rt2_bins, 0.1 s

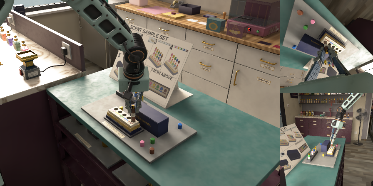R 559 -15 118, 20 29 -93, -84 54 -1, 15. Camera 90 -673 645, 52 69 -50, 80 -60 1

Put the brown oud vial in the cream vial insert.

0 128 128 126 128 128 128 242
